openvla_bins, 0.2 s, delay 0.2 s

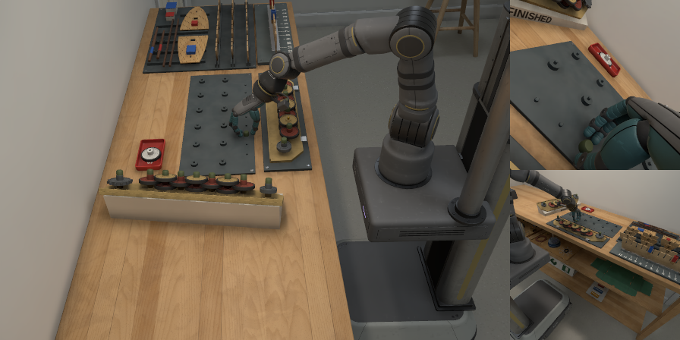R -24 -103 1339, 4 73 68, -100 4 1, 20, tips 13 22 105, 20 55 106, 6 55 106. Base. Camera 1673, -4 -73 -68

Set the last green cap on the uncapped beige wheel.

128 128 128 128 128 128 0 128 130 127 128 125 127 128 125 127 128 128 128
